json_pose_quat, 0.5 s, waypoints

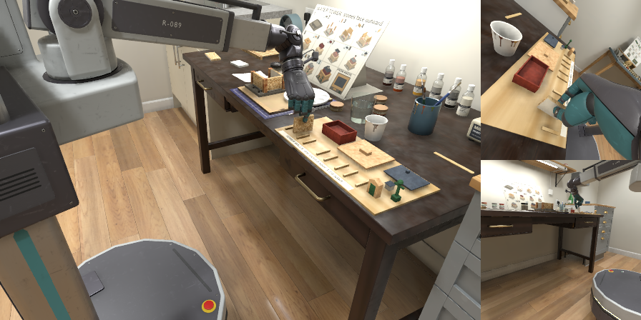R 580 -174 817, 1 0 -100, -43 -91 0, 0, tips 17 43 121, 17 61 122, 6 35 82, -8 29 70, -16 30 61. Base. Camera -150 -777 1267, 53 65 -54, 77 -64 -2
{"arm": {"position": [0.580, -0.174, 0.817], "rotation": [0.001, -0.976, 0.218, -0.003], "gripper": 0.000, "thumb": [0.017, 0.043, 0.121], "index": [0.017, 0.061, 0.122], "middle": [0.006, 0.035, 0.082], "ring": [-0.008, 0.029, 0.070], "little": [-0.016, 0.030, 0.061]}, "base": [0.000, 0.000, 0.000]}

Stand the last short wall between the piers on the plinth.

{"arm": {"position": [0.599, -0.139, 0.841], "rotation": [0.082, -0.991, 0.083, 0.071], "thumb": [0.018, 0.060, 0.114], "index": [0.019, 0.045, 0.117], "middle": [0.007, 0.034, 0.078], "ring": [-0.008, 0.029, 0.065], "little": [-0.016, 0.031, 0.059]}}
